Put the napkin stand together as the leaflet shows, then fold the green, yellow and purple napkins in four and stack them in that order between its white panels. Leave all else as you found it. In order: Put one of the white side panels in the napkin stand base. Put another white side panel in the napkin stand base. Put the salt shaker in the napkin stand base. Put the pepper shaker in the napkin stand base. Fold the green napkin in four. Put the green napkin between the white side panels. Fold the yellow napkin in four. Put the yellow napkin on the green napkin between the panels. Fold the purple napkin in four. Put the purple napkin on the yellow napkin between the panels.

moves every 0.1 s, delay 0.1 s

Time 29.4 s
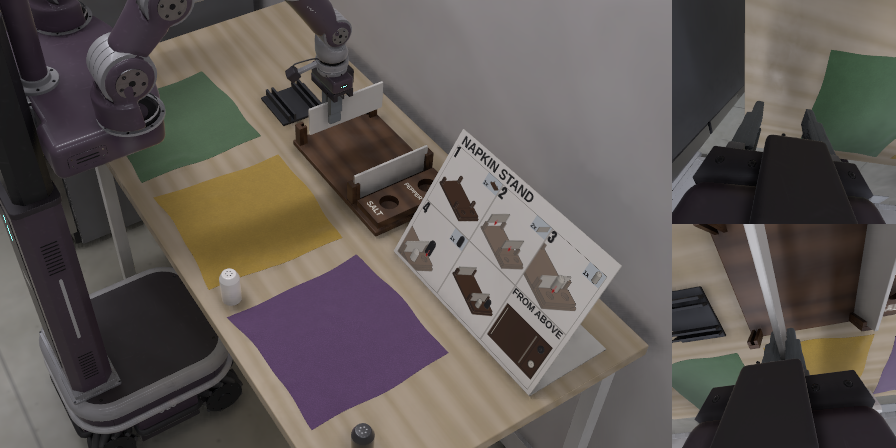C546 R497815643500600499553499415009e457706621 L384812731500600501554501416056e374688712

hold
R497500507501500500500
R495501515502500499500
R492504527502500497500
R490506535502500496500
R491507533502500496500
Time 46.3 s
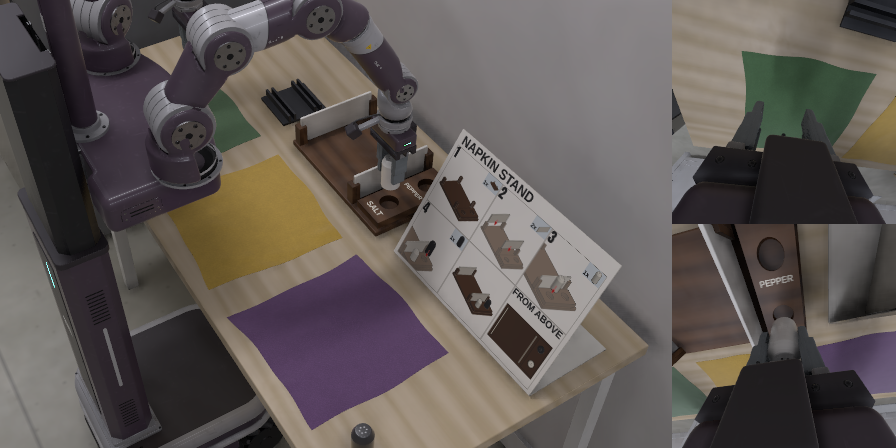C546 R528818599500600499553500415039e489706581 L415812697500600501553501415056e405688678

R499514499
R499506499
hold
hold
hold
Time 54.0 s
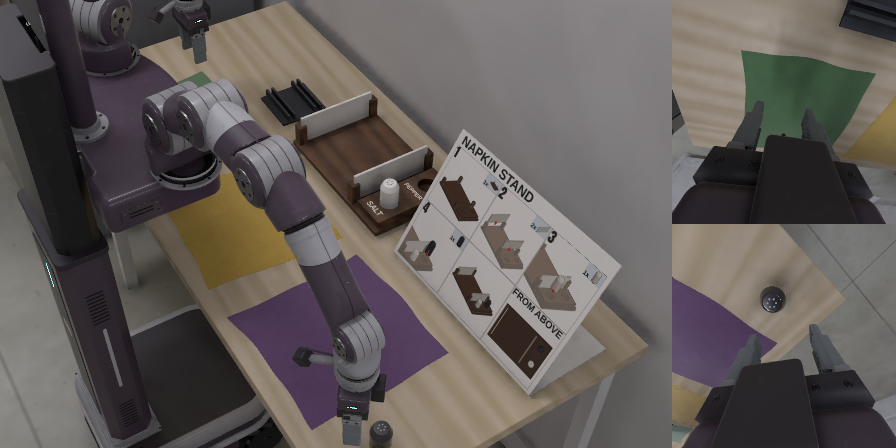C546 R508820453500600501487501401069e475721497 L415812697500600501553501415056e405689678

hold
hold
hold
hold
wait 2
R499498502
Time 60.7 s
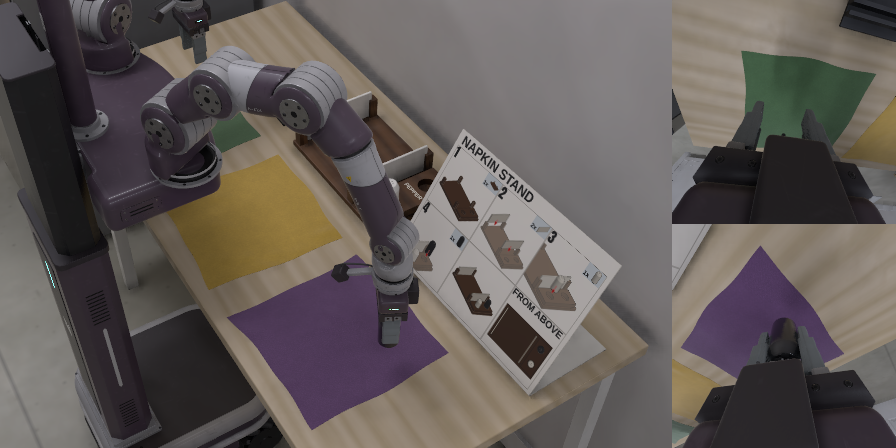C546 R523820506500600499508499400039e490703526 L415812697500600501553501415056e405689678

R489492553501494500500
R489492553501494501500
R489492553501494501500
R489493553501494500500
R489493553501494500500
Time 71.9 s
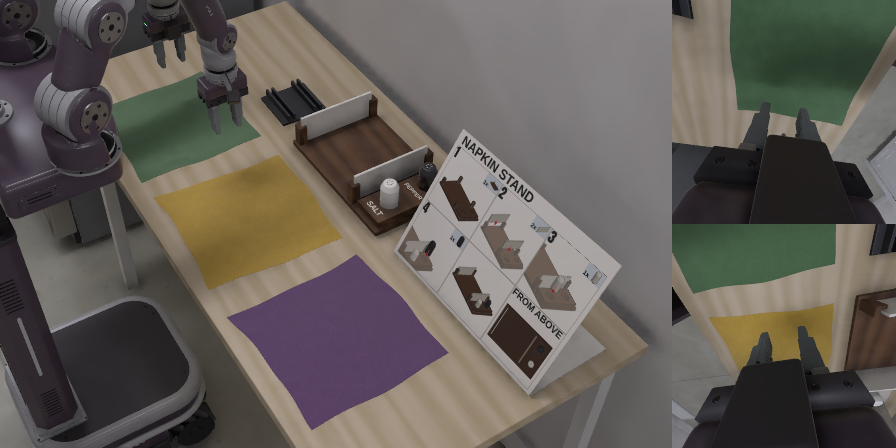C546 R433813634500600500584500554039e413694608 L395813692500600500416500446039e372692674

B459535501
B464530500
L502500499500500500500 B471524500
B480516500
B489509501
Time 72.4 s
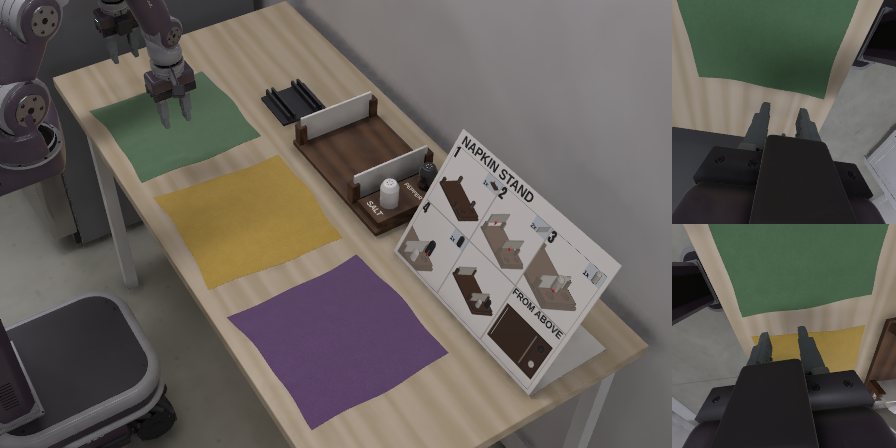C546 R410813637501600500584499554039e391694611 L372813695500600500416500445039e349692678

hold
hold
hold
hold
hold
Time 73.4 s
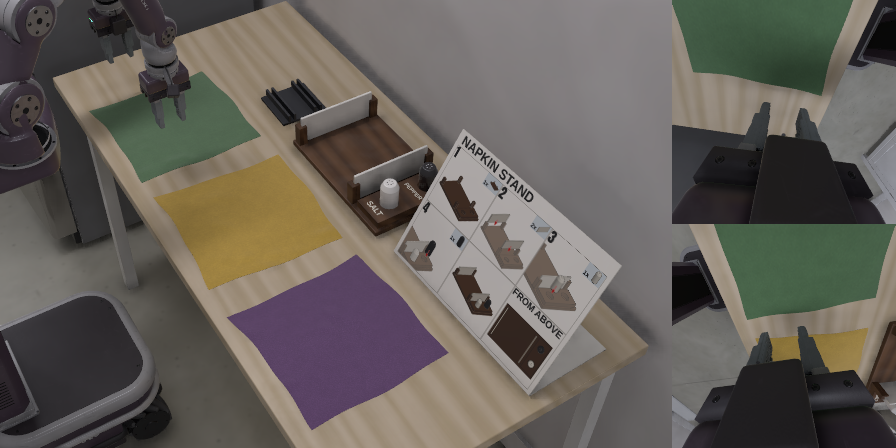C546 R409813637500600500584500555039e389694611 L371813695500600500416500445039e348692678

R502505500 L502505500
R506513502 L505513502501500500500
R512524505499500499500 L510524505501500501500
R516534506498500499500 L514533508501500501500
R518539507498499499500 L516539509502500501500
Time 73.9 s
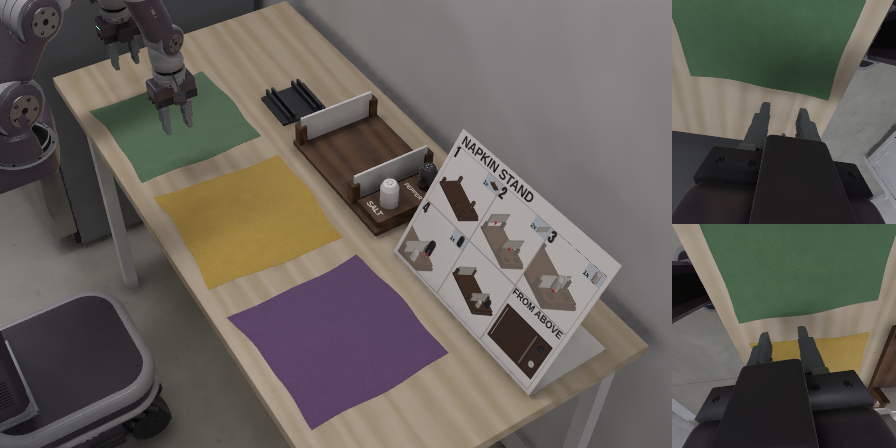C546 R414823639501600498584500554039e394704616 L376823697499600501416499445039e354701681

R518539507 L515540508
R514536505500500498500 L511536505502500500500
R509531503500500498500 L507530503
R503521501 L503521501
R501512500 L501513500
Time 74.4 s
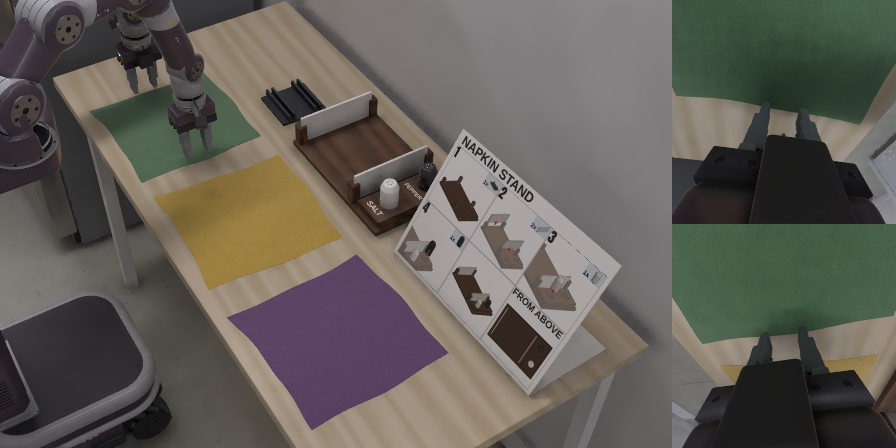C546 R421841642502600496583501555039e401721621 L381841700497600503416499445039e362718685

R500505499
hold
R499499499 L499499499
hold
hold
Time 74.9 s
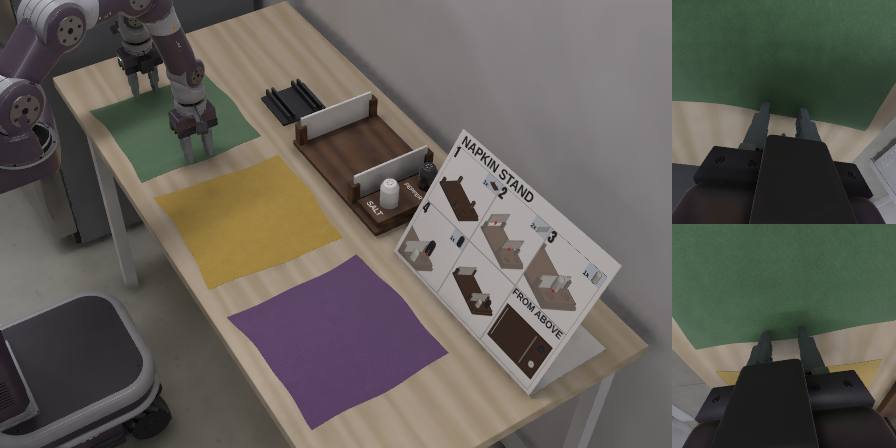C546 R421843642502600497583500555039e401722622 L381843700498600503416500445039e362720685

R500501500 L500500499
R500502499 L500501499
R499502499 L500502499
R499502499 L499502500
R499502499 L499502500
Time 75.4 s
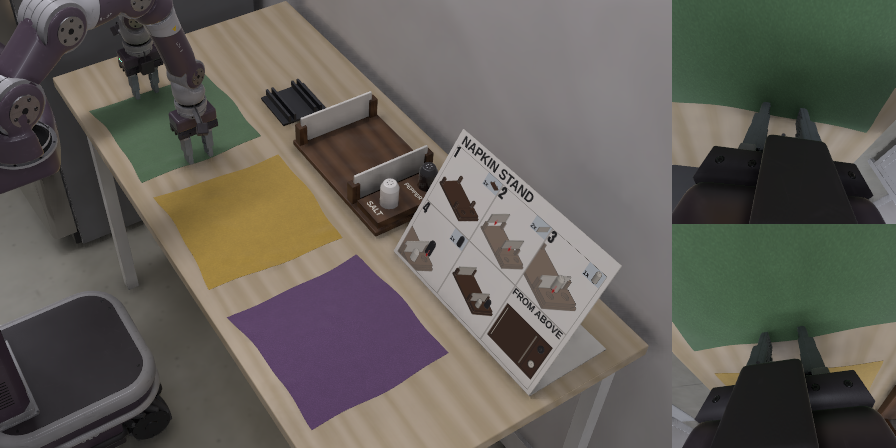C546 R421844642502600497583500555039e401723622 L381844700498600503416500445039e363721685

R499502499 L499502499
R500502499 L500502499
R500502499 L500502499
R500503499 L500502500
R500502499499500500490 L499502500500500500490
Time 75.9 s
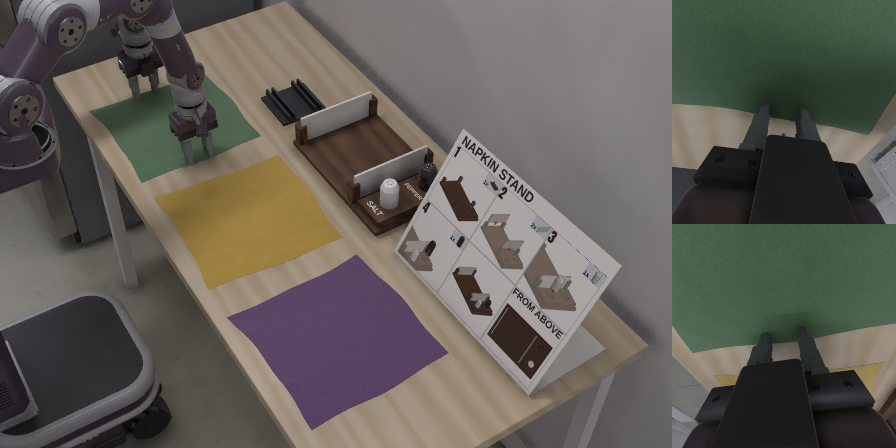C546 R421844642502600497583499555038e401724622 L381845700498600503416500445039e363722685

R499502500 L499503500
R499502500500500500490 L499502501500499501490
R498502500 L498502501
R498502500499500501490 L498502501
R498502501 L497502501500500501490
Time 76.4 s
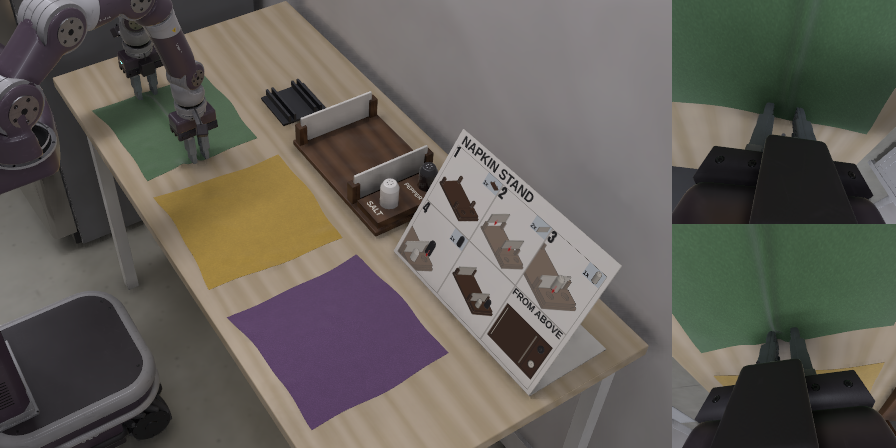C546 R421844643502600497583500555010e401724622 L381845701498600503417500445029e363722686

R498502501500500500495 L497502501500500501490
R498502501500500500495 L497502501500500500490
L497502501500500500490
R499502500 L498502501500500501495
hold
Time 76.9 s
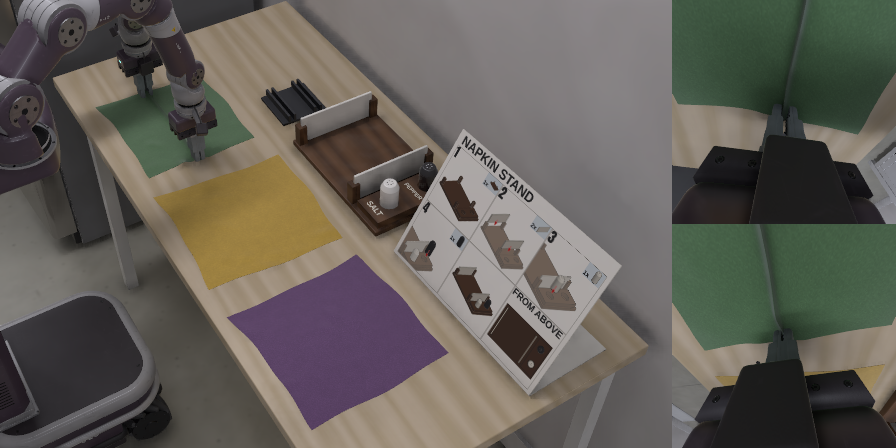C546 R420844643502600497583500555002e401724623 L381845702498600503417500445002e363722686

hold
R497495499500501499500 L497495500501501500500
R493485499 L496485501501502500500
R489470498500502500500 L494470501500503500500
R485459496500504500500 L492459501500503500500
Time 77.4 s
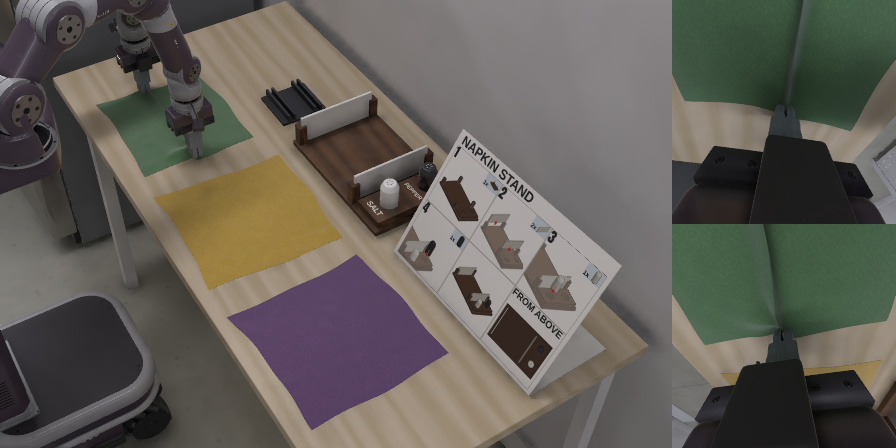C546 R418838643502600497584500554002e398718622 L380839702498600503415500447002e360716686

R479457496500506500500 L492457501500506500500
R474460496499508500500 L493460502500508501500
R469468496499511501500 L495468504500511501500
R465475495499514501500 L497475505500514501500
R461478494499516501500 L497478504499515500500
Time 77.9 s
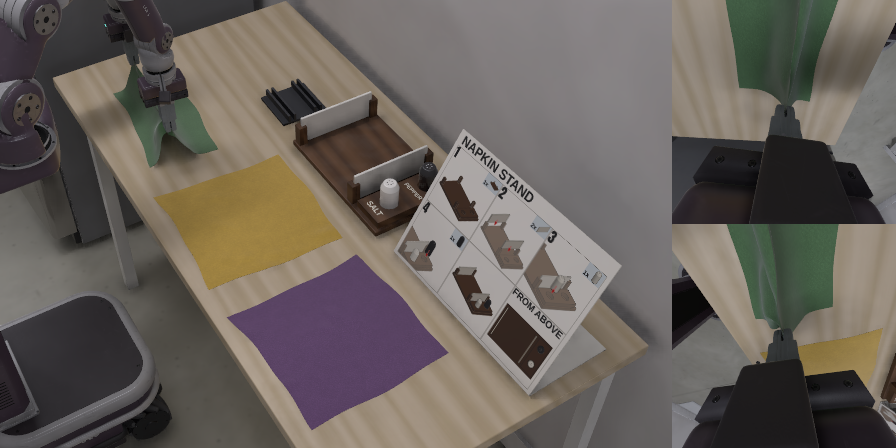C546 R403819641502600497593499538002e386699618 L377820704499600504407500463002e353700683

R460479494500516501500 L496479504499516500500
R459480494500516501500 L496480504500516500500
R459480494500516501500 L497480503500516500500
R460480494499516501500 L497480504500515500500
R463482494499515501500 L497482504500514501500
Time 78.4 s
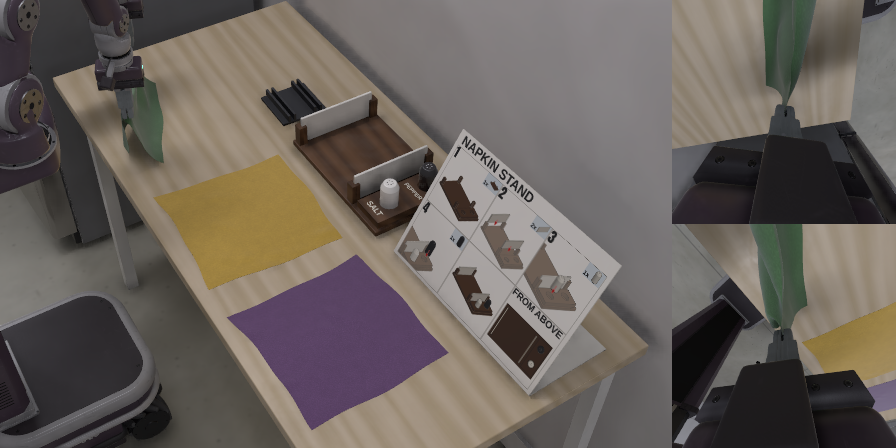C546 R382809639501600496600499509002e371688613 L375809707500600504400501491002e347692681

R470487496500512501500 L499487503500512501500
R481494497500509501500 L502494502500509500500
R496506497500505501500 L508506500500505500500
R509517498 L513517499
R519525499 L521525499
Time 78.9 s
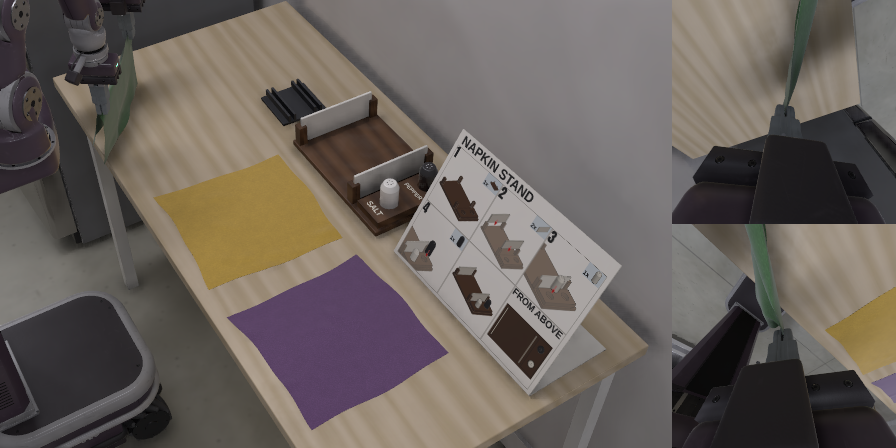C546 R375809638500600496600500495002e368688613 L378809708500600504400500505002e349694682

R526529498 L526529499
R530531497 L530531498
R531530498 L531530497
R531529498 L531529497501500499500
R532529497 L532529498
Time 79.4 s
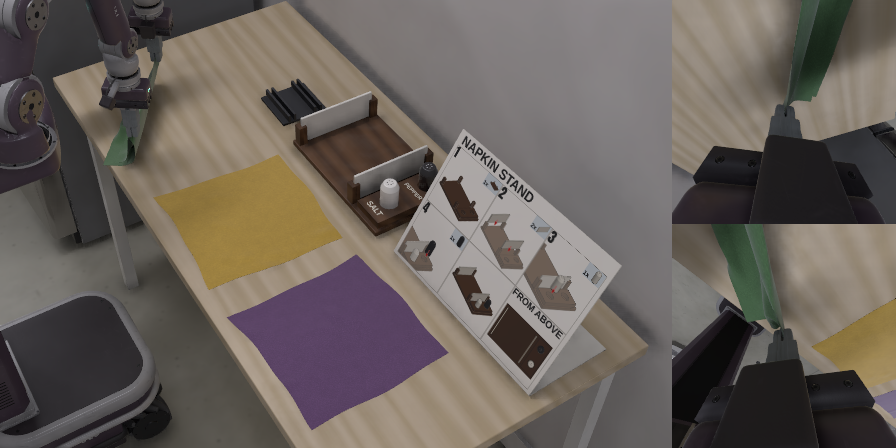C546 R389824637499600496600501495002e379699619 L392824707499600503400499505002e359707684

R532529497 L533529498
R533528498 L532528498
R532524498 L532524499
R532520498 L533520499
R532515499 L532515498
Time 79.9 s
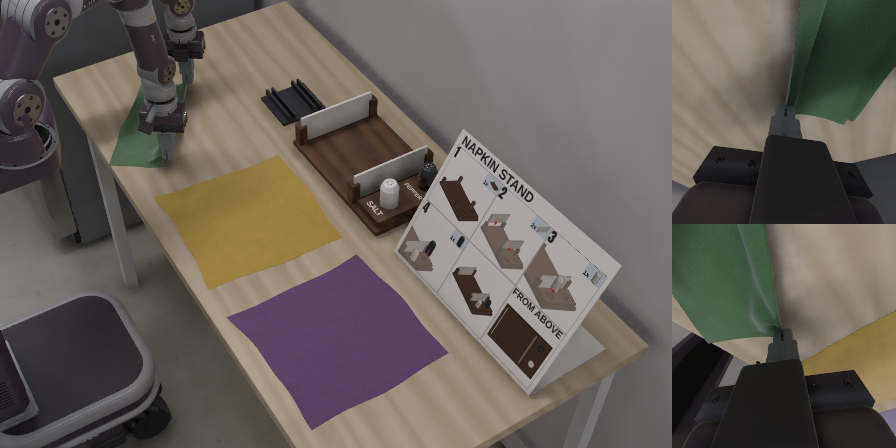C546 R407839636499600496600501495002e393714621 L409839707499600504400499505002e370726683

R529511499 L529511498
R522507498 L522507498
R515504499500500499522 L514504499500500499521
R508501499 L507500500
R503498500 L504498500
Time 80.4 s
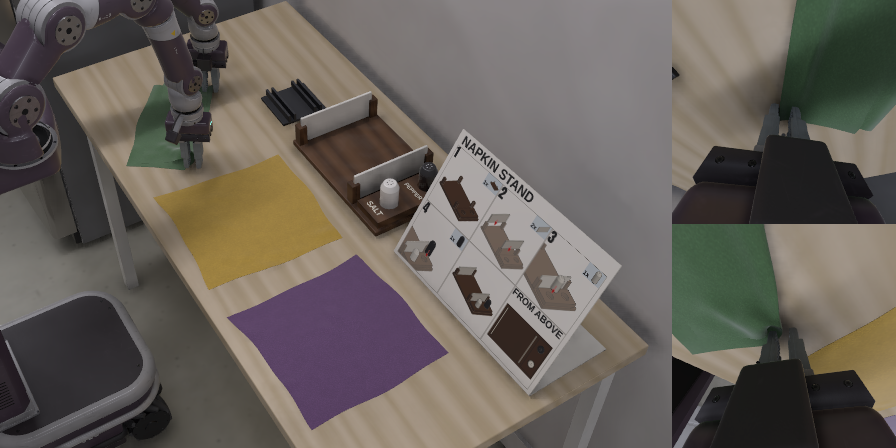C546 R419844636499600496600501495024e402722619 L422844706500600504400499505023e375741681

R501495500 L501495499
R500491500 L500491499
R500482501501498500500 L498482498500497499500
R501474504501494500500 L494474495500493499500
R501472508501487501500 L487470491500487499500
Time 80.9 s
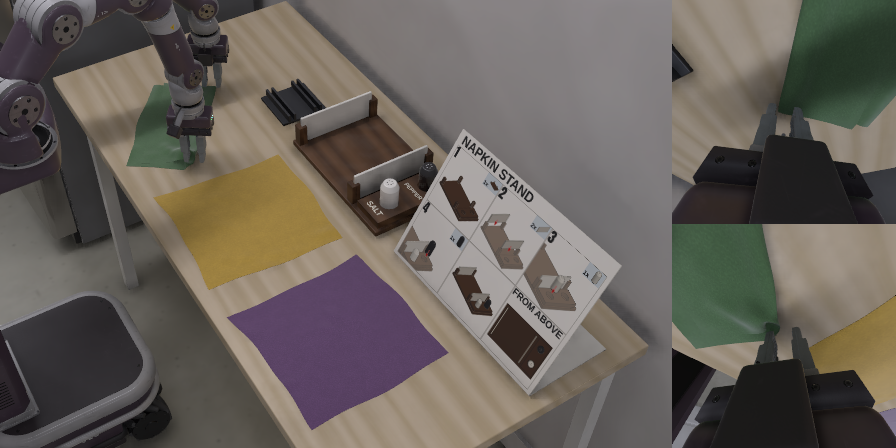C546 R420837637500600497600500499024e401716618 L421837705501600504400501500023e374733680

R501473513501480502500 L481472487499480499500
R501476516501475502500 L477476484498475499500
R502479518502472502500 L474478482497472499500
R502481518502471502500 L473479481497471499500
R502481518503471502500 L473480481498471499503
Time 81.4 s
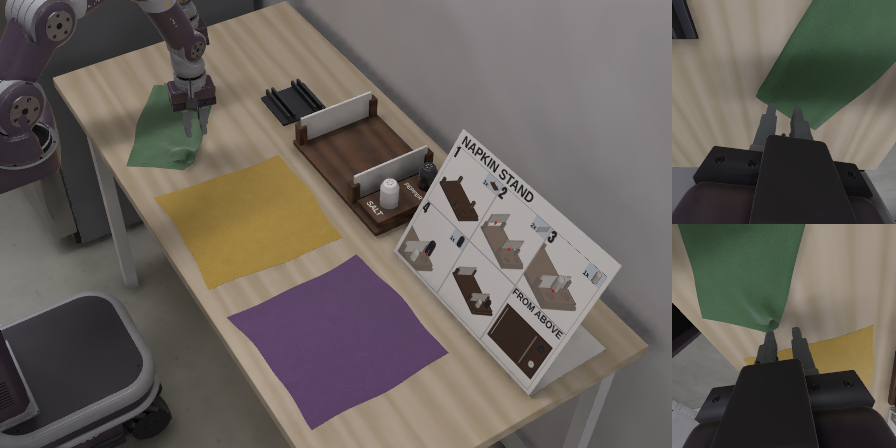C546 R421824645498600499590502544024e398708617 L409825697503600501410503456023e368713677

R501483519503471502500 L475483479498471499500
R499486521502472502505 L476486478497471499503
R497491523502472502500 L478490477497471499500
R496494524503471502504 L480494475498471499504
R495496525503471502500 L480496474498471499500
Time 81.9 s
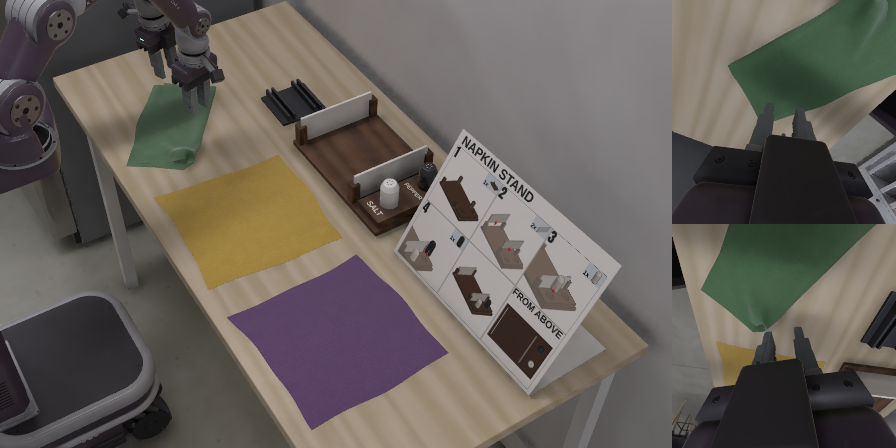C546 R421818656495600500558503581033e396708620 L398818687506600500441504419033e362703673

R495496525503472502504 L481496474497471499504
R495496524502473502500 L481496475497472499500
R495497522502475501500 L483496477498475499500
R496498516502481501500 L487497482499481499500
R497498510502488501500 L492498488499488499500
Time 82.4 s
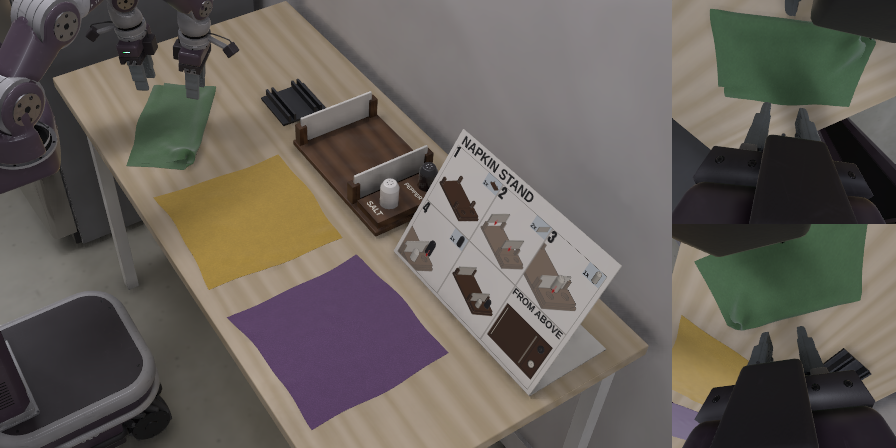C546 R418816670491600500509501600037e394714626 L388817674509600500490501400037e357695665

R499498505502494500500 L495499493499494500500
R500499501
L500499499
hold
hold
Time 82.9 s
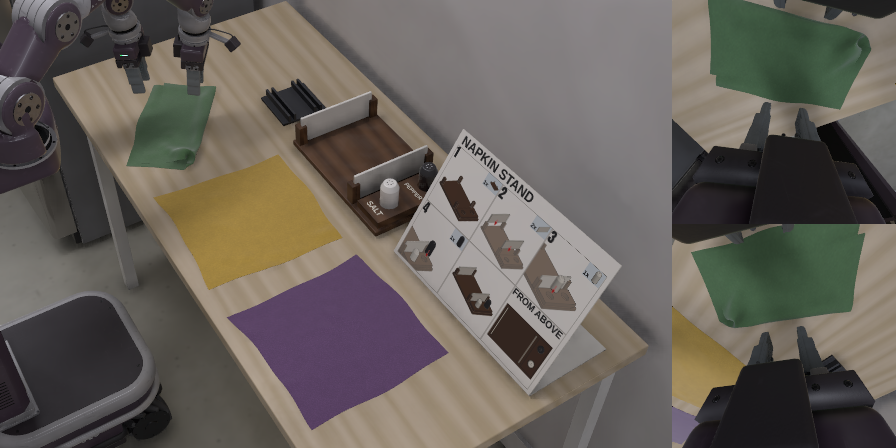C546 R418816671491600501504500600037e394714627 L387817672509600500496500400037e357695664

hold
R499505499500500501500 L499505499500500499500
R499512499500500502500 L498512500500500498500
R499522500500501504500 L498522501499501496500
R499530500500502505500 L497530502499501495500
R499535500500501505500 L496535502500501494500
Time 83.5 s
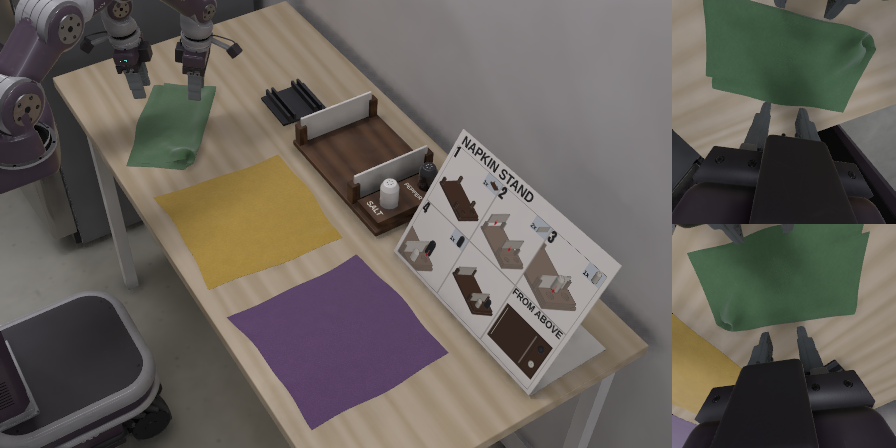C546 R418823671486599500505500600037e397723628 L387824673513599499495500400037e356704665

R499535500501501505500 L496534501500501494500
R499532499501501503500 L496530500
R499526499501501502500 L498525500500500498500
R499518499 L499518500
R500511499 L500510499
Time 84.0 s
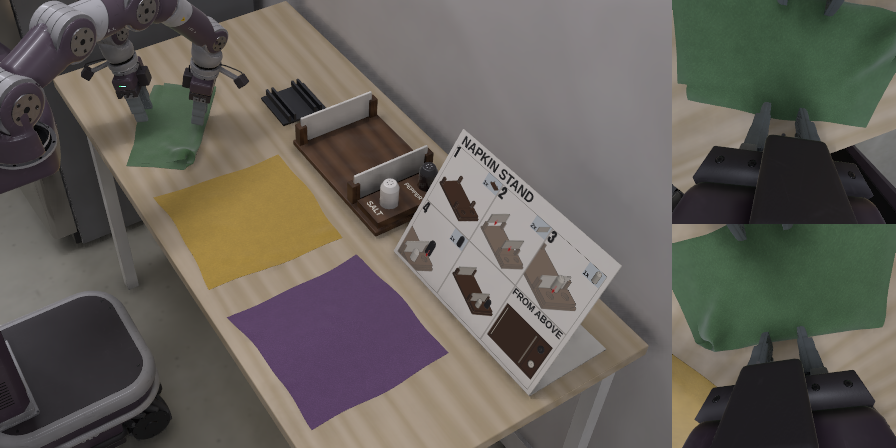C546 R418839672480598501506500600037e400736630 L386840674519598498494499400037e350719665

R500504499500500499500 L499504499
hold
hold
hold
R499500500
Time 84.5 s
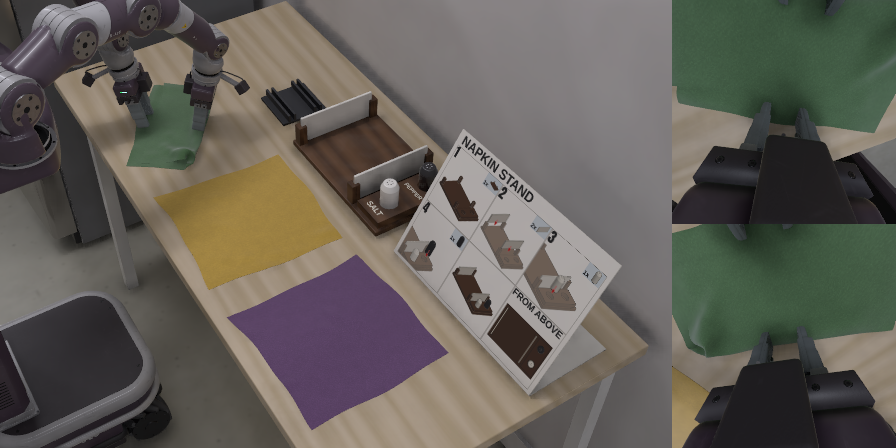C546 R418842672480598501506500600037e400739630 L386843674520598498494500400037e350722665

R499501499 L500500499
R499502499 L500501499
R499502499 L500502499
R499502499 L500502499
R499502499 L500501499
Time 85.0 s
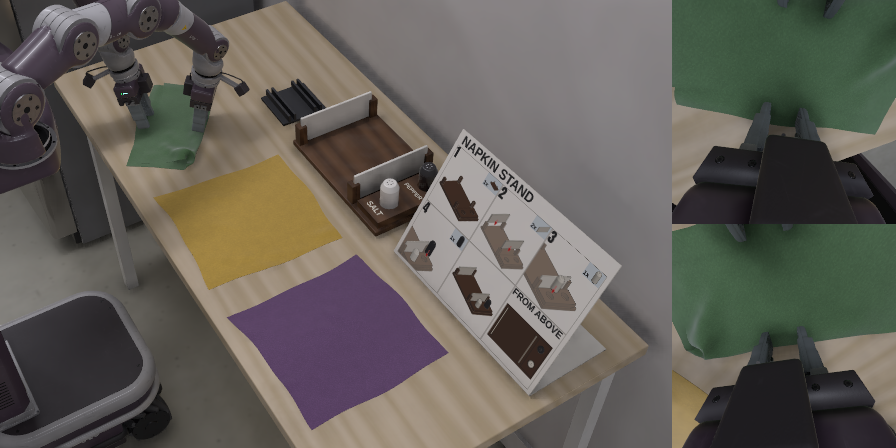C546 R418844672480598501506500600037e400740630 L386844674519598498494500400037e350723665

R498503499 L500501499
L500502500
R499503499500500500503 L500502500
R499502499 L500503500
R499502499499500501490 L500503500500500500490
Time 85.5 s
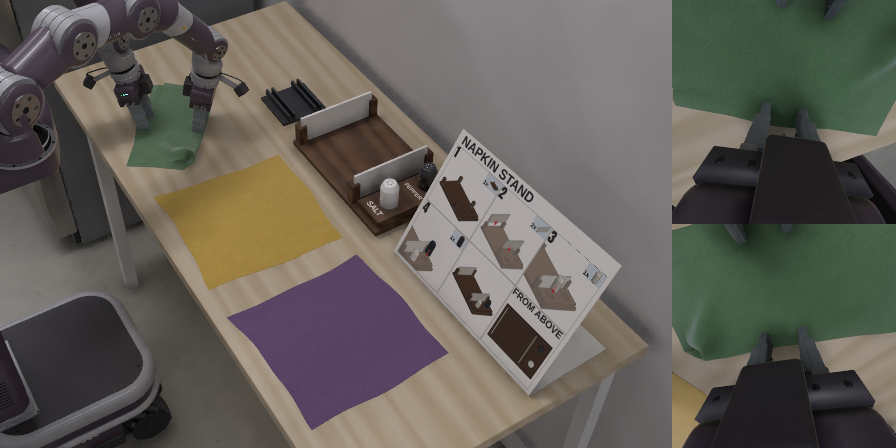C546 R418844672481598502507500600038e400740630 L386844674520598499494500400037e350724665

R499503500 L500502500500500499490
R499503501500500500490 L500502501500500499490
R499502500500500500490
R499502500500500501490 L500502502
R499502500499500501491 L499502502500500500490
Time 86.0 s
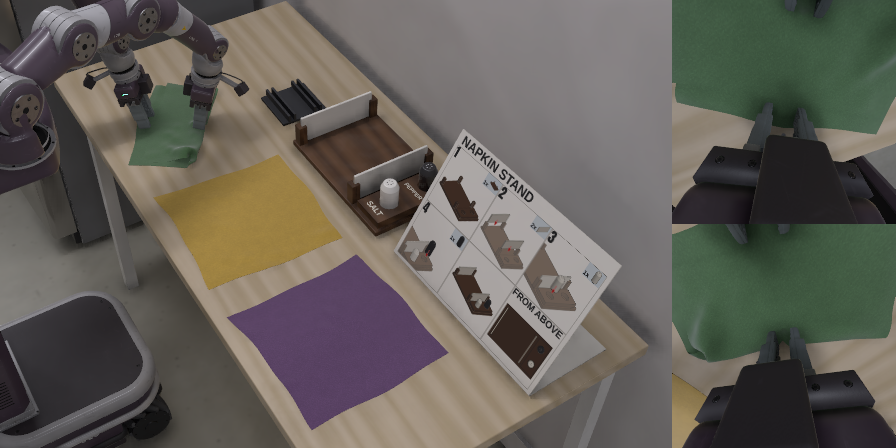C546 R418844672480598502507500600018e400741630 L386844674520598499494500400027e350724665

R499503501499500500491 L499501501500500500490
R498502501500500500494 L499502501500500500490
R498502500500500500495 L499502501500500500491
L499502500500500500492
L499502500500500500495
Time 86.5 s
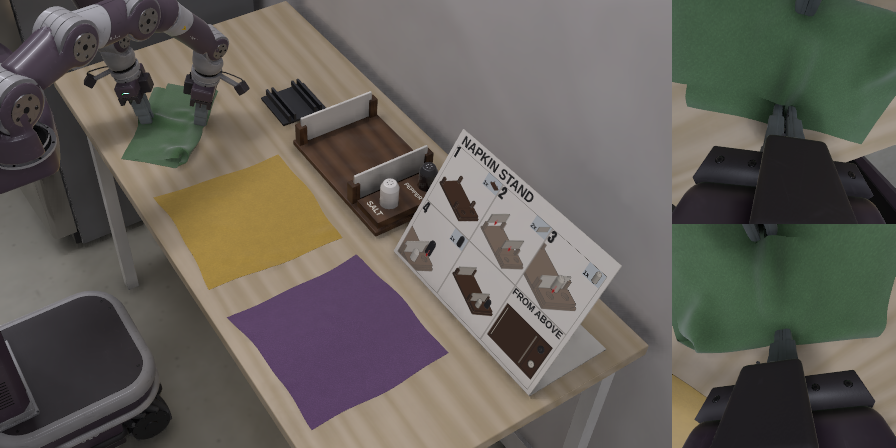C546 R418844673480598501507500600000e400741630 L386844675520598499494500400007e350724665

hold
hold
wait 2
R498500499500499501520
R498497498500499501539
R497496497
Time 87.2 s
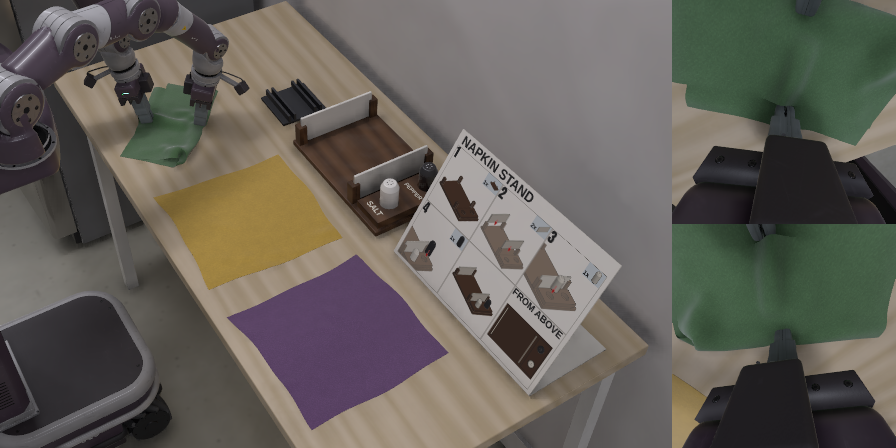C546 R418844673480598501506500600003e400741630 L386844675520598499494500400002e350724665

R496496496
R497498497
R498501498
R499502499
hold
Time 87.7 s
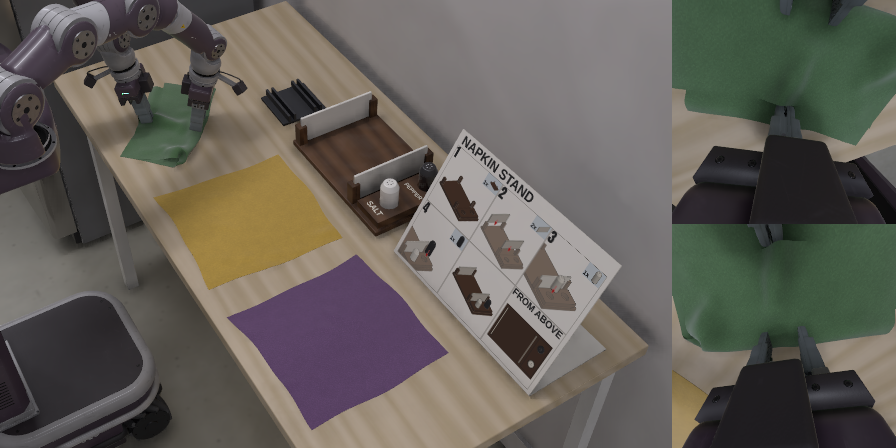C546 R416843672480598501506500600039e399740630 L386844675520598499494500400002e350724665

hold
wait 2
R499501500
R499503500
R499503499
R499504499
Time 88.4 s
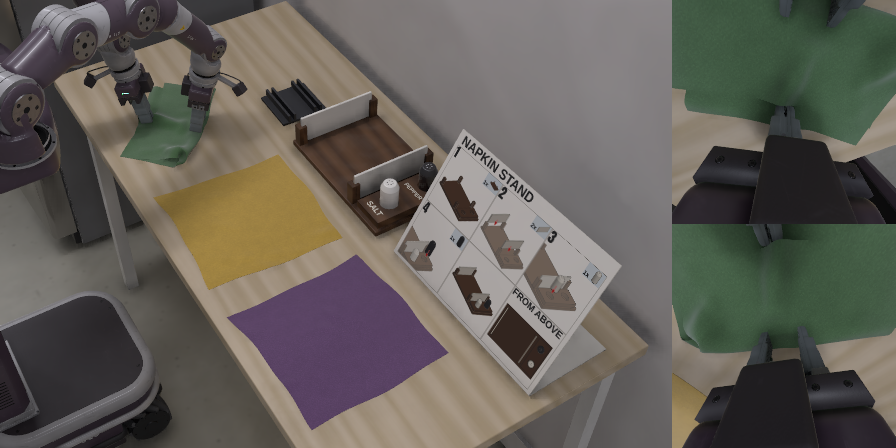C546 R417844672480598501506500600038e399740630 L386844675520598499494500400002e350724665

R499503499
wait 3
R499502499
R499502499500500500490
R499502498
R498502497499500500490
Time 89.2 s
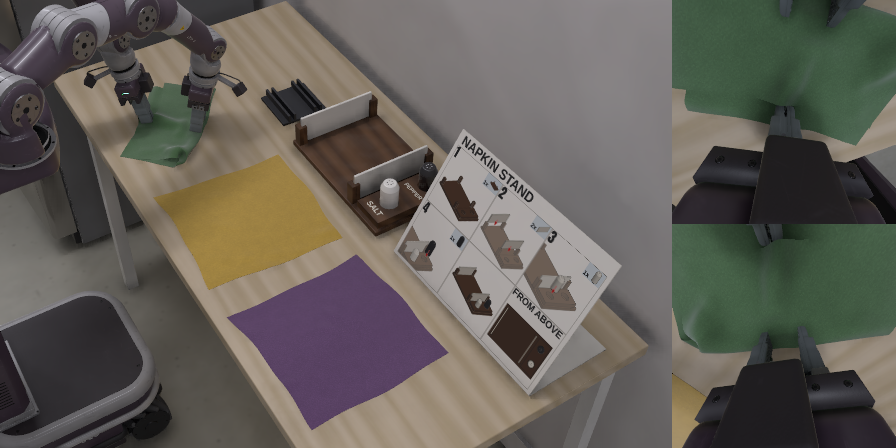C546 R417844672480598502506499600029e399740630 L386844675520598499494500400002e350724665

R498503496499500500490
R498503496499500500490
R499502496500500501490
R499502496500500501493
R499503497499500500495
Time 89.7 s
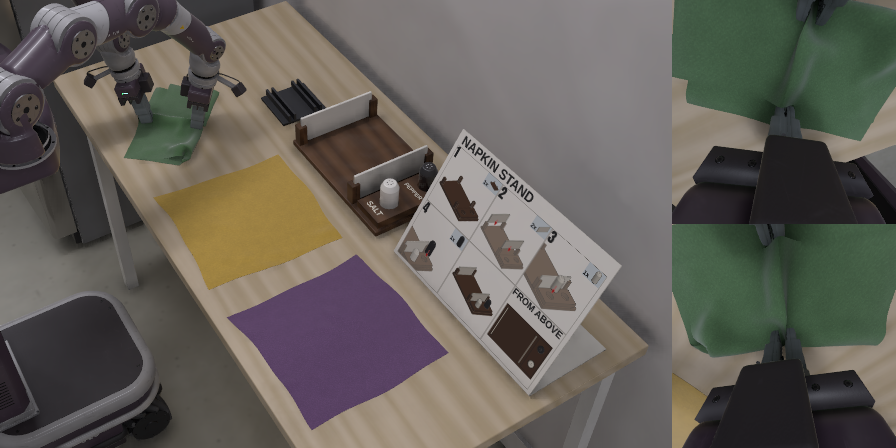C546 R416844671480598502506499600006e400739630 L386844675520598499494500400002e350724665

R499503497499500500500
hold
hold
hold
hold
R499495498 L499495500
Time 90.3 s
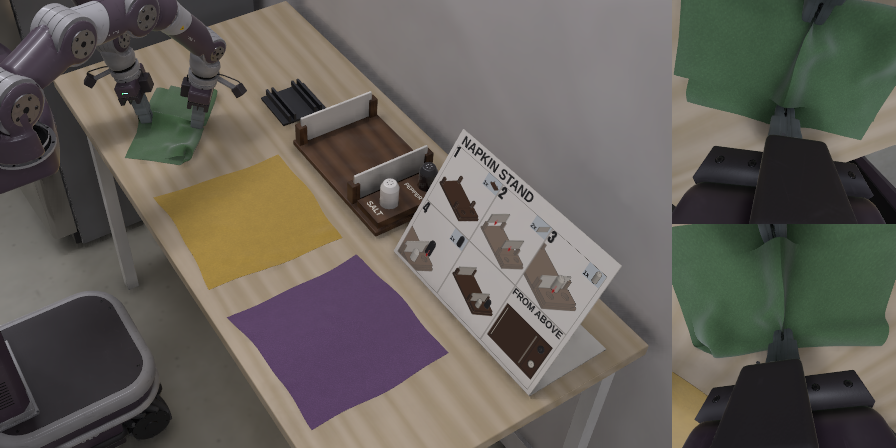C546 R416844671480598501506500600002e400739630 L386844675520598499494500400002e350724665

R498486498500501500500 L499486500500501500500
R499472498500502500500 L500471500500502500500
R498461497500503500500 L499460500500503501500
R497455494500506500500 L498456499500506501500
R495456490500509500500 L498458498500509501500
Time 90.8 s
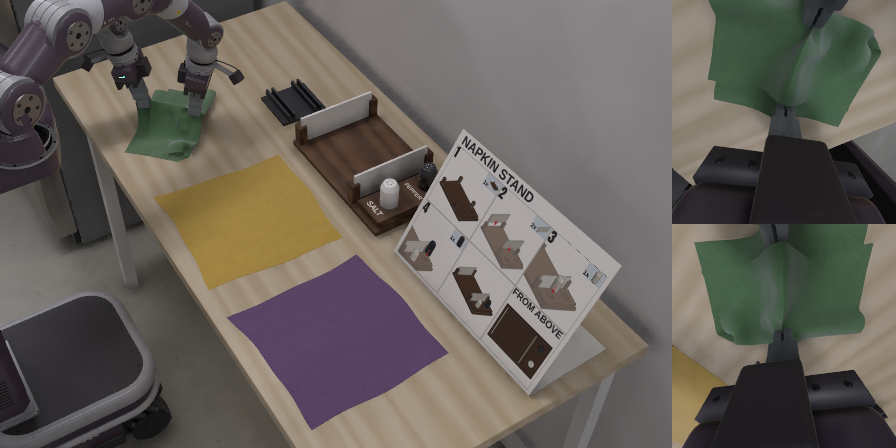C546 R416829669480598503511499599002e398724627 L386828675520598498488500401002e347709665

R494461485499512500500 L497462497499512501500
R492464481499515501500 L496465496499515501500
R490467478499516501500 L496468494500517500500
R488469476499517500500 L496470493500518500500
R486475474499519500500 L496476491500519501500
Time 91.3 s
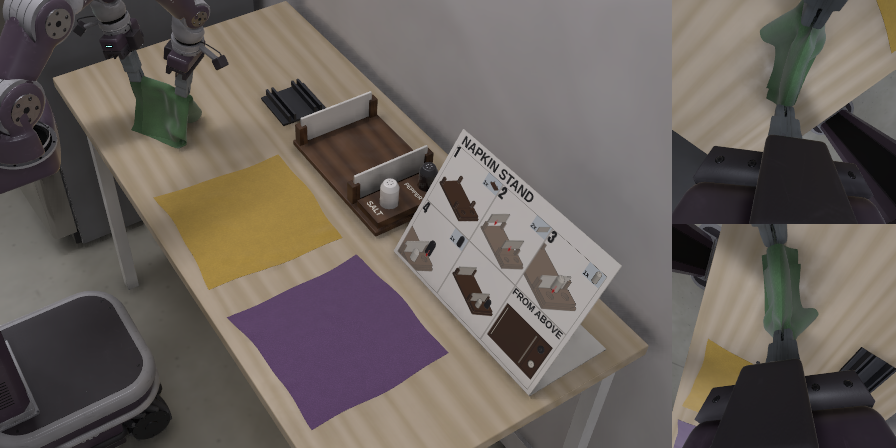C546 R412812661481598508535499594002e395707620 L385812674519598493465500406002e341697663

R484481472499520501500 L496482489500520501500
R482486470499520501500 L496486487500521500500
R481487470499521500500 L497487486499521500500
R482488471499521500500 L496488486499520500500
R483489473500519501500 L496489488500519500500
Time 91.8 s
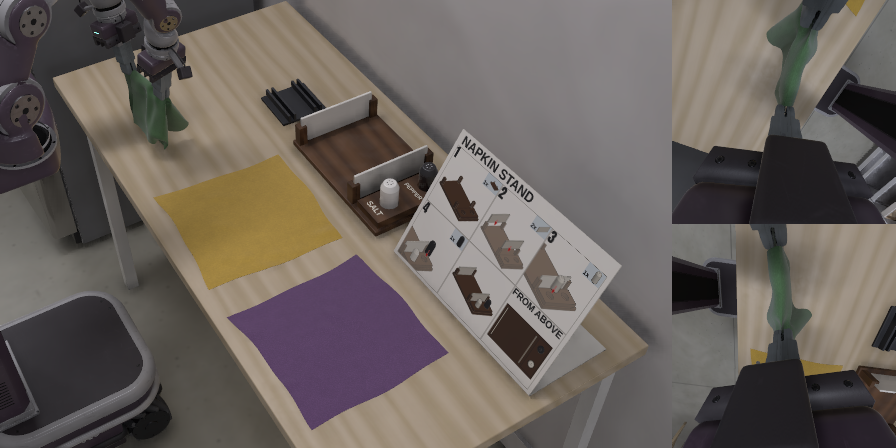C546 R403803646485598514567499574002e387691608 L383803667515598486433500426002e336691660

R487492478500514501500 L497492491500515500500
R491494486499509500500e496495492 L498495494500509500500e504493500
R495497493 L499498497500504500500
R499499498499501500500
R500500499
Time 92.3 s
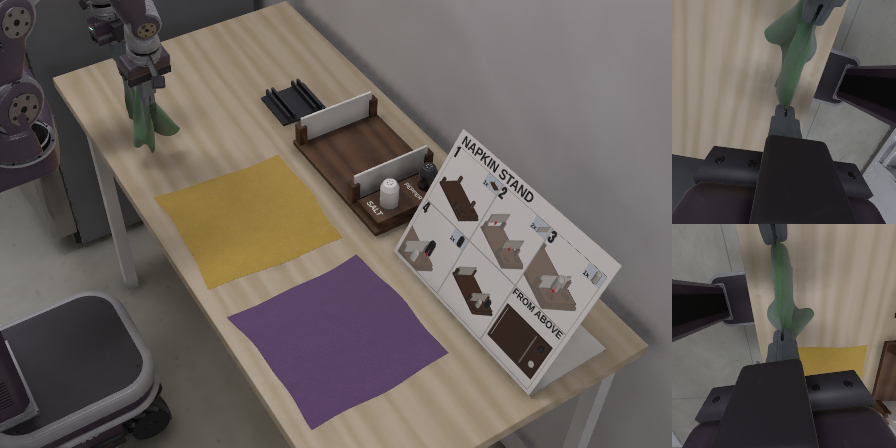C546 R398800638488598516580500560002e383684601 L382800664512598484420500440002e336688659

hold
hold
hold
hold
hold
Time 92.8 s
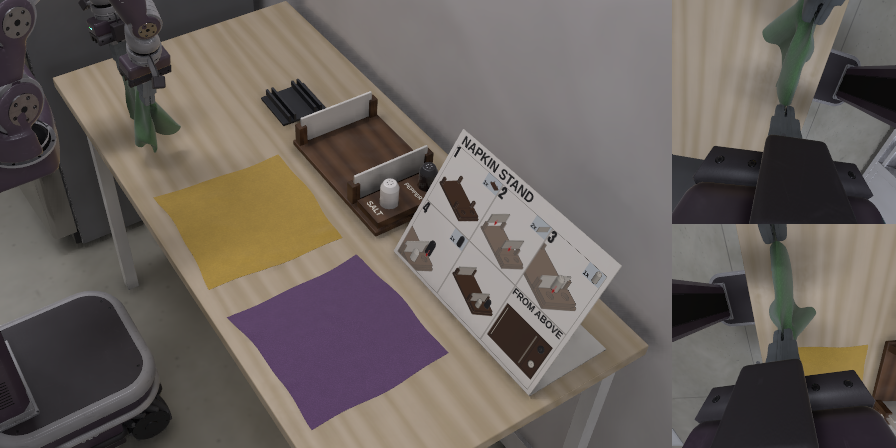C546 R398800638488598516580500560002e383684601 L382800664512598484420500440002e336688659

hold
hold
hold
hold
hold
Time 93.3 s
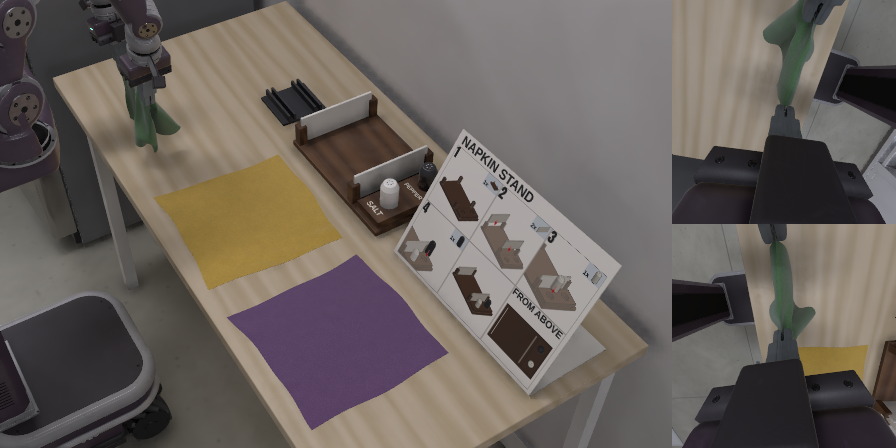C546 R398800638488598516580500560002e383684601 L382800664512598484420500440002e336688659

hold
hold
hold
hold
hold
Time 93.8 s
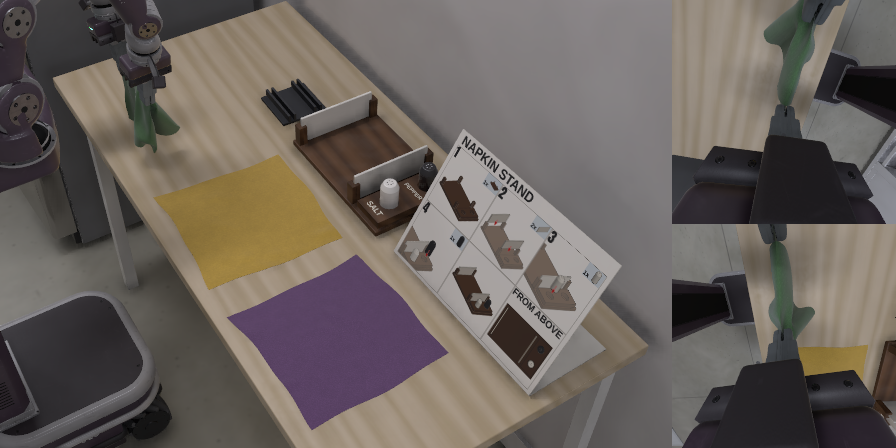C546 R398800638488598516580500560002e383684601 L382800664512598484420500440002e336688659

hold
hold
hold
B502498500
B508493500
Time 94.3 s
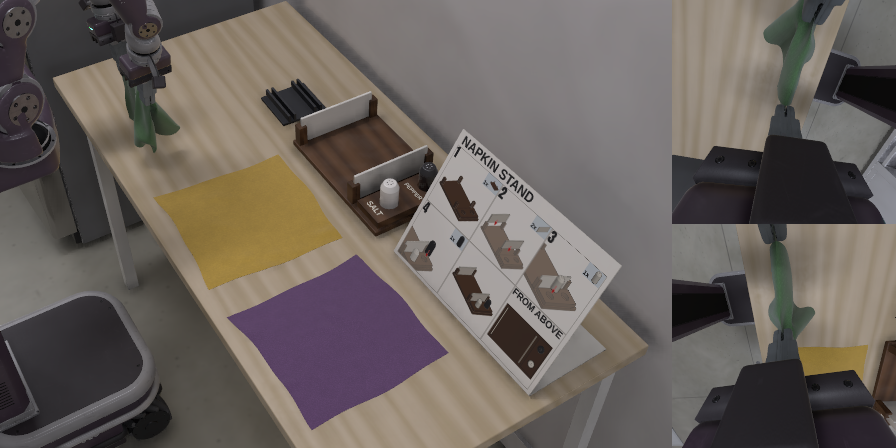C546 R398800638488598516580500560002e383684601 L382800664512598484420500440002e336688659

B516486500
B523479500
B531472500
B537466500
B542462499
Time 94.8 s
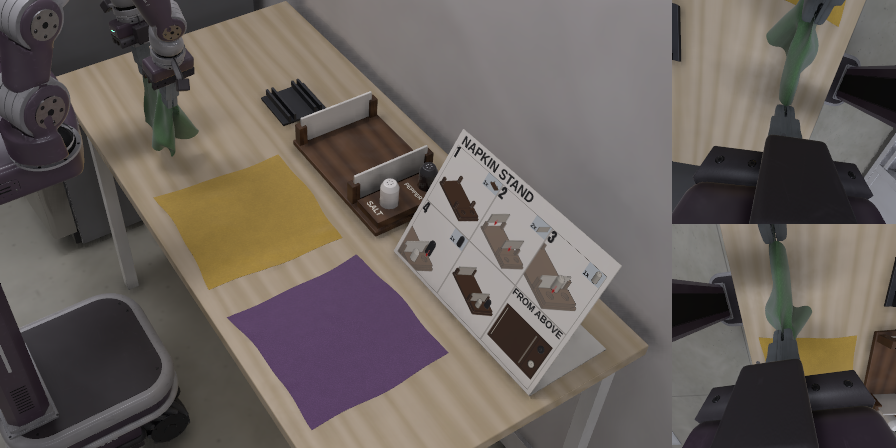C546 R416800635488598516580500560002e401684598 L400800661512598484420500440002e355688655

B545459499
B549456500
B550454500
B550454500
B549455500
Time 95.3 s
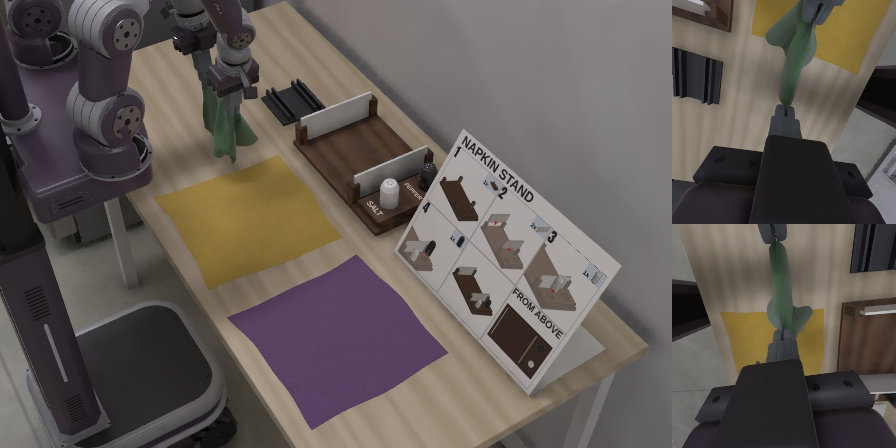C546 R448800629488598516580500560002e429684593 L432800655512598484420500440002e382688650

B547458499
B543461499
B538466500
B533471500
B526477500
